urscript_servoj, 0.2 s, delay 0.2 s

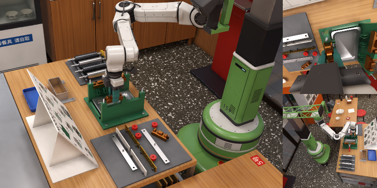R joints 47 82 -99 120 79 -86 73, 796 46 960, 0 1 -100, 1 -100 -1, 25. Torso joints 472. Base. Camera 1322 1177 1953, -40 -68 -61, -88 46 6
servoj([0.8169, 1.4315, -1.7340, 2.0879, 1.3712, -1.4936, 1.2751])
rq_move(187)
set_torso([0.472])
set_base([0.000, 0.000, 0.0000])

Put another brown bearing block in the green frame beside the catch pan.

servoj([0.8135, 1.4252, -1.7410, 2.0900, 1.3604, -1.4933, 1.2831])
rq_move(255)
set_base([0.000, 0.000, -0.0003])
